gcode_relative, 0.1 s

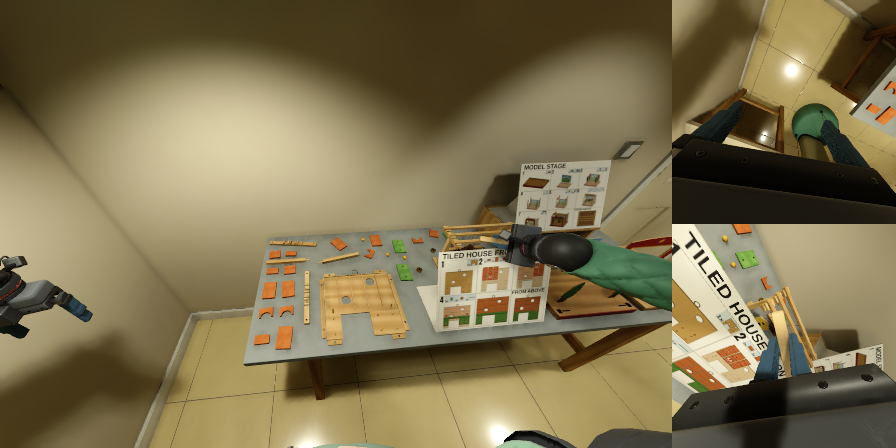R 599 -568 301, 79 -7 -61, 59 -21 78, 15. L 442 619 295, 0 0 -100, 23 -97 0, 110. Base. Camera 140 -7 806, 76 -7 -65, -9 -100 0

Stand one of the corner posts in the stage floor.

T1 G91 G1 X-3.8 Y-5.7 Z-1.9 A3.3 B-0.4 C-2.8 S0.2
